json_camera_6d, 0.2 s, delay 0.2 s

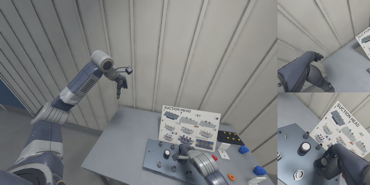R 266 402 579, 0 85 53, 14 -53 84, 26, tips 16 18 124, 15 76 126, 6 44 67, -10 40 59, -22 40 53. L -102 -6 570, 0 85 53, -25 52 -82, 96, tips 15 12 123, 21 -106 124, 4 -106 125, -13 -107 122, -28 -104 102. Base. Camera 767, 0 -84 -54
{"right": {"position": [0.266, 0.402, 0.579], "rotation": [-0.990, -0.070, 0.119, 0.138, -0.528, 0.838], "gripper": 0.026, "thumb": [0.016, 0.018, 0.124], "index": [0.015, 0.076, 0.126], "middle": [0.006, 0.044, 0.067], "ring": [-0.010, 0.040, 0.059], "little": [-0.022, 0.040, 0.053]}, "left": {"position": [-0.102, -0.006, 0.570], "rotation": [0.968, 0.133, -0.212, -0.250, 0.518, -0.818], "gripper": 0.096, "thumb": [0.015, 0.012, 0.123], "index": [0.021, -0.106, 0.124], "middle": [0.004, -0.106, 0.125], "ring": [-0.013, -0.107, 0.122], "little": [-0.028, -0.104, 0.102]}, "base": [0.000, 0.000, 0.000]}

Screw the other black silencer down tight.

{"right": {"position": [0.268, 0.403, 0.579], "rotation": [-0.803, 0.317, -0.504, -0.596, -0.433, 0.677], "gripper": 0.027, "thumb": [0.015, 0.018, 0.124], "index": [0.015, 0.076, 0.126], "middle": [0.006, 0.044, 0.073], "ring": [-0.010, 0.041, 0.064], "little": [-0.021, 0.039, 0.059]}, "left": {"position": [-0.100, -0.007, 0.570], "rotation": [0.968, 0.135, -0.211, -0.250, 0.518, -0.818], "gripper": 0.096, "thumb": [0.015, 0.012, 0.123], "index": [0.021, -0.106, 0.124], "middle": [0.004, -0.106, 0.125], "ring": [-0.013, -0.107, 0.122], "little": [-0.028, -0.104, 0.102]}, "base": [0.000, 0.000, 0.000]}
